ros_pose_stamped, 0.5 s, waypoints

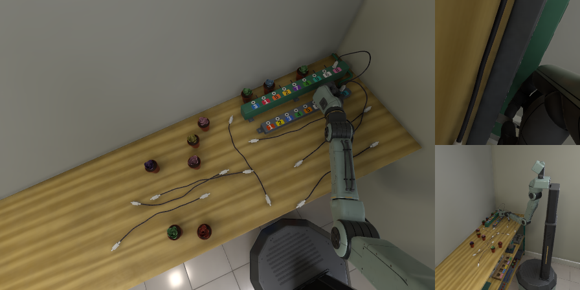R 645 -427 45, 27 -91 -32, 96 28 0, 0, tips 20 43 129, 24 67 132, 9 54 76, -13 52 68. Base. Camera 347 191 840, 38 -8 -92, -45 -88 -11
pose: {position: {x: 0.6448, y: -0.4269, z: 0.0448}, orientation: {x: 0.486, y: 0.649, z: -0.352, w: 0.467}}
gripper: {position: 0.0000}
thumb: {thumb_x: 0.0204, thumb_y: 0.0428, thumb_z: 0.1285}
index: {index_x: 0.0244, index_y: 0.0670, index_z: 0.1319}
middle: {middle_x: 0.0086, middle_y: 0.0540, middle_z: 0.0763}
ring: {ring_x: -0.0134, ring_y: 0.0518, ring_z: 0.0675}
base: {forward: 0.0000, left: 0.0000, turn_left: 0.000}

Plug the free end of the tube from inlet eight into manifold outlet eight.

pose: {position: {x: 0.6433, y: -0.4263, z: 0.0368}, orientation: {x: 0.486, y: 0.656, z: -0.353, w: 0.457}}
thumb: {thumb_x: 0.0257, thumb_y: 0.0663, thumb_z: 0.1139}
index: {index_x: 0.0306, index_y: 0.0429, index_z: 0.1145}
middle: {middle_x: 0.0086, middle_y: 0.0542, middle_z: 0.0769}
ring: {ring_x: -0.0134, ring_y: 0.0519, ring_z: 0.0674}
base: {forward: -0.0002, left: 0.0000, turn_left: -0.001}
